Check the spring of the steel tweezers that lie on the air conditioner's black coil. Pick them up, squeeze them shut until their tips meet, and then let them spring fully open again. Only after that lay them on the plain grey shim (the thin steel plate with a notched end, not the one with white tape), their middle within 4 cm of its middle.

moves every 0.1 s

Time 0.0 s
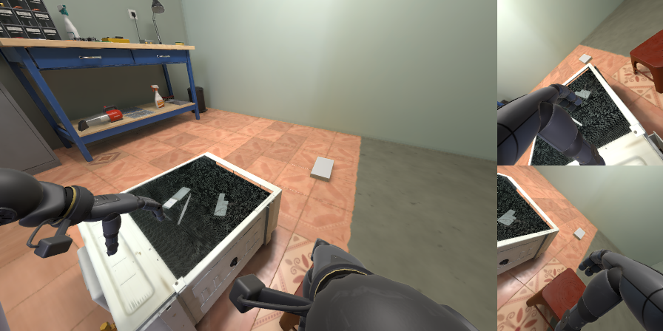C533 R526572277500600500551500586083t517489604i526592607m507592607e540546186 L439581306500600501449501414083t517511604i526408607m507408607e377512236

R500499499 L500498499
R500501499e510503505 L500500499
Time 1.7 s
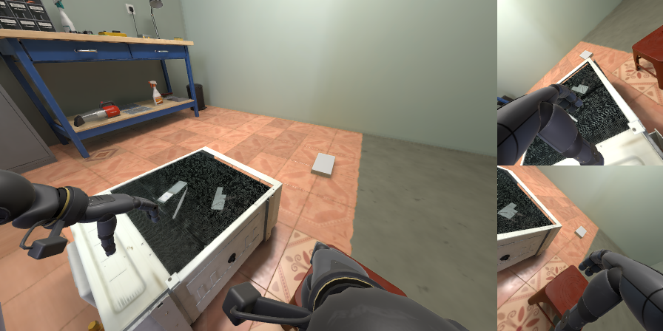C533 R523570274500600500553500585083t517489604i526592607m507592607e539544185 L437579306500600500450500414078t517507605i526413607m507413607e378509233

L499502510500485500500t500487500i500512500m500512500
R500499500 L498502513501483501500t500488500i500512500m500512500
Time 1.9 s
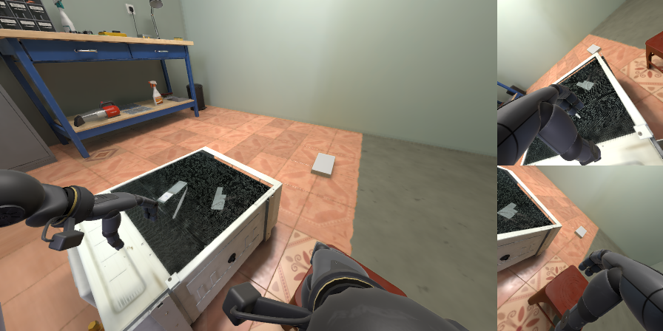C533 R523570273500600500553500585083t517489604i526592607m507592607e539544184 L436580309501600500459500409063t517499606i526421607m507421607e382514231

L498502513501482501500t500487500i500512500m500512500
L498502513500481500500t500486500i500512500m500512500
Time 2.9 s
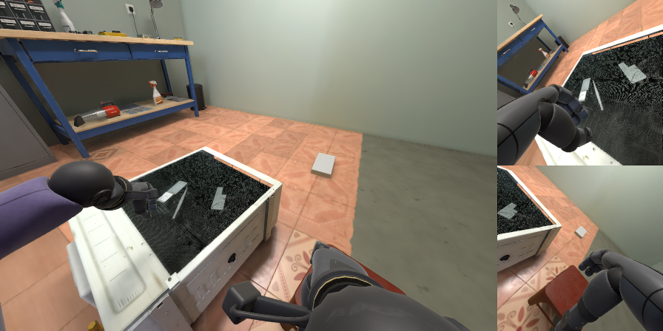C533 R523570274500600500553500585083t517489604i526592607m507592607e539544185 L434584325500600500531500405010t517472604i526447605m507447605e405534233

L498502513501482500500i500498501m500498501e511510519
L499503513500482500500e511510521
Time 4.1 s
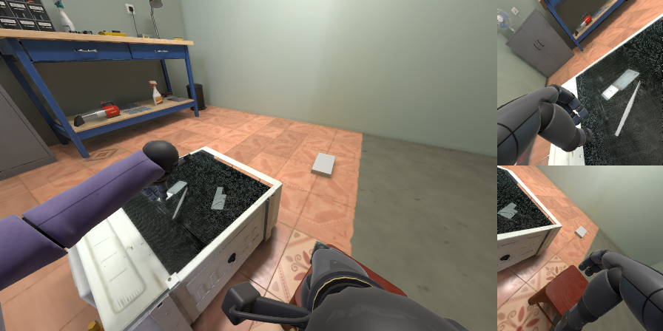C533 R523570274500600500553500585083t517489604i526592607m507592607e539544184 L432589343500600499591500460016t517475605i526444607m507444607e423542261

L499502513501482500500
L498502514501482500500
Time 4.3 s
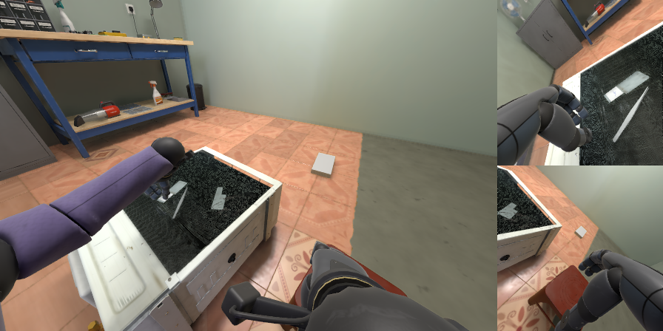C533 R523570274500600500553500585083t517489604i526592607m507592607e539544184 L432590347500600500596500473016t517475605i526444607m507444607e427543265

L498502514500482500500
L498504513500482500500
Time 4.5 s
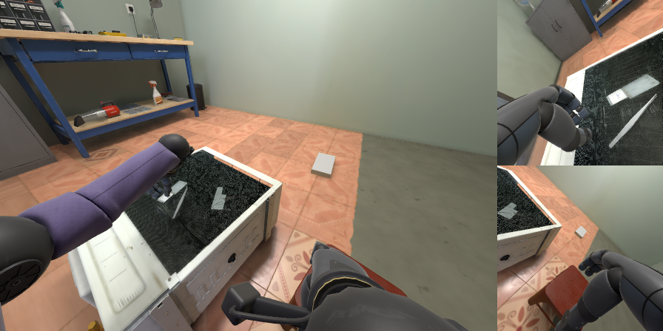C533 R523570274500600500553500585083t517489604i526592607m507592607e539544184 L431591350500600500599500486016t517475605i526444607m507444607e432542271

L498506511500484501500
L499509506500490501500
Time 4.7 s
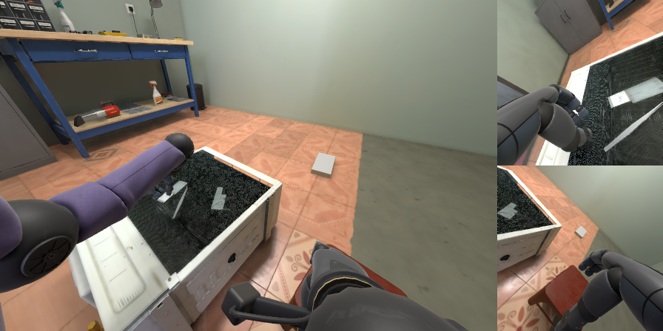C533 R523570273500600500553500585083t517489604i526592607m507592607e538544184 L431592352500600499600500496016t517475605i526444607m507444607e436541276

L500512502
L499509500
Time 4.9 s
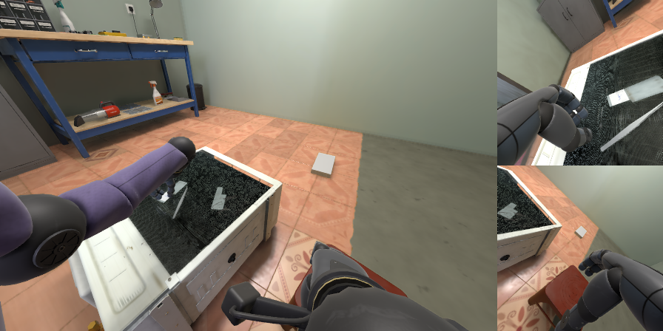C533 R523570273500600500553500585083t517489604i526592607m507592607e538544184 L431596352499600499600501499016t517475605i526444607m507444607e437541277

L500503500
hold
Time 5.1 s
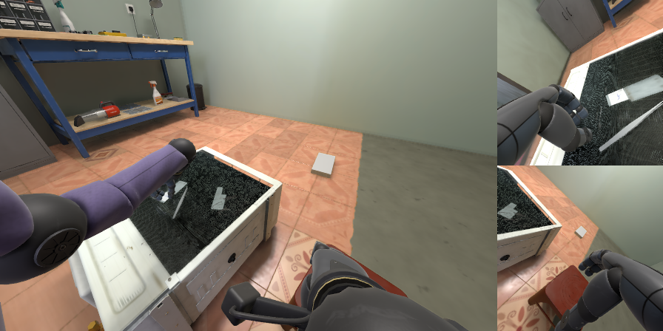C533 R523570273500600500553500585083t517489604i526592607m507592607e538544184 L431597352499600499600501499016t517475605i526444607m507444607e437541278

hold
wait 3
L500497498
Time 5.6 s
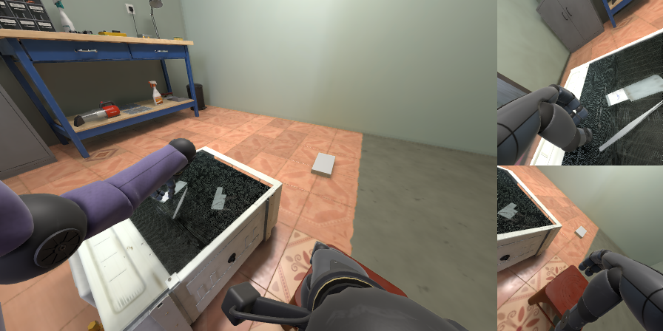C533 R523570273500600500553500585083t517489604i526592607m507592607e538544184 L431597352499600500600501498016t517475605i526444607m507444607e437541278

hold
hold
hold
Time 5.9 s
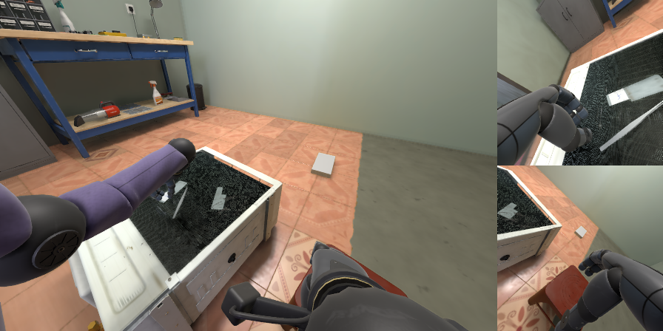C533 R523570273500600500553500585083t517489604i526592607m507592607e538544184 L431596352499600500600501498016t517475605i526444607m507444607e437541277

L501504498500499499500
L503512497
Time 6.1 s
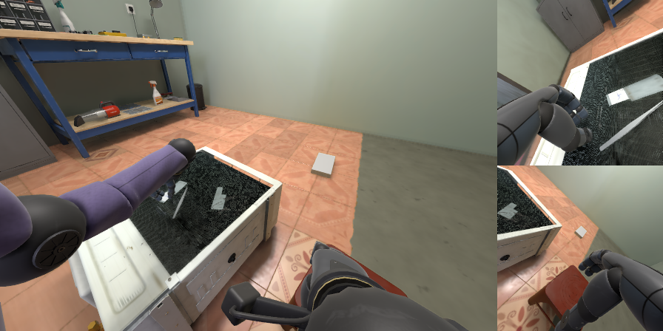C533 R523570273500600500553500585083t517489604i526592607m507592607e538544184 L431597352500600499600500499016t517475605i526444607m507444607e437541277

L505523495501500498500
L507530493e501499504
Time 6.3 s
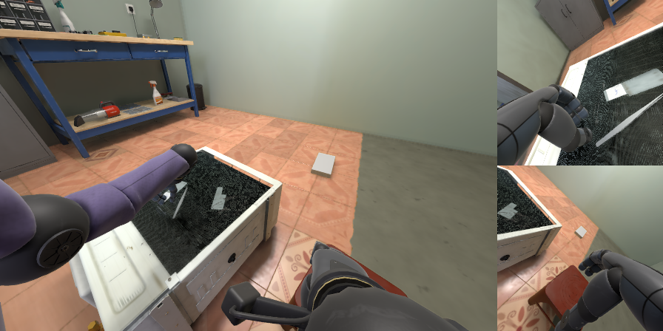C533 R523570273500600500553500585083t517489604i526592607m507592607e538544184 L432601351501600500600499499016t517475605i526444607m507444607e438541277

L506529494500500499500e497497508
L503523497500500499500
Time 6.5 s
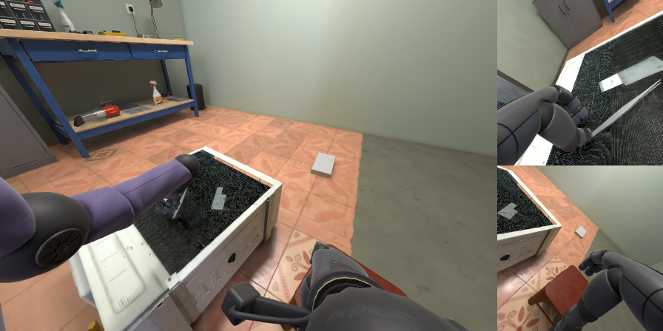C533 R523570273500600500553500585083t517489604i526592607m507592607e538544184 L433608350502600500600498499016t517475605i526444607m507444607e438540279

L501516498
L501508499
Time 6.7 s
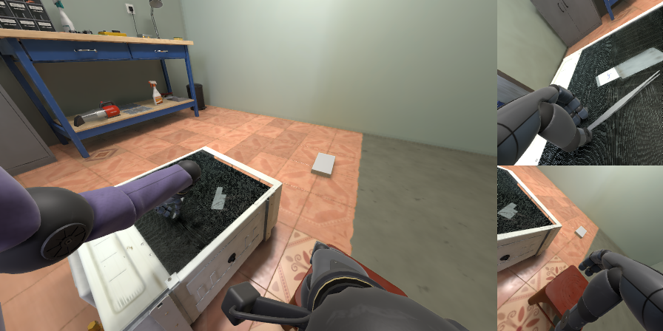C533 R523570273500600500553500585083t517489604i526592607m507592607e538544184 L434614349503600500600497499016t517475605i526444607m507444607e438540280

L500502499
hold
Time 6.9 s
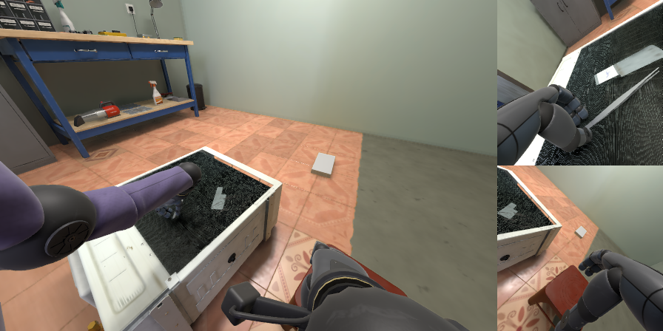C533 R523570273500600500553500585083t517489604i526592607m507592607e538544184 L434614349503600500600497499016t517475605i526444607m507444607e439540280

hold
L500499500
